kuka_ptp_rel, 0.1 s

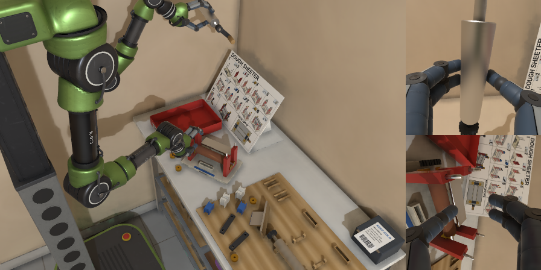R joints -19 -19 106 3 -63 -7, 476 -67 168, 81 38 -44, 40 18 90, 42, tips 0 -30 145, 12 29 147, -12 29 146. L joints -7 19 128 5 -107 -5, 657 122 569, 95 -25 -17, -17 4 -98, 29, tips 0 24 144, 12 -22 146, -12 -22 146. Torso joints 811. Base. Camera -94 -996 1223, 39 61 -69, 84 -55 0

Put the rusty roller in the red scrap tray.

R: PTP_REL {A1 0.02, A2 -0.02, A3 -0.07, A4 0.01, A5 0.10, A6 -0.03}
R: GRIP(42.4)
L: PTP_REL {A1 -0.01, A2 -0.10, A3 -0.04, A4 -0.01, A5 0.15, A6 -0.01}
L: GRIP(14.0)
SET_torso({t1 -9.2})
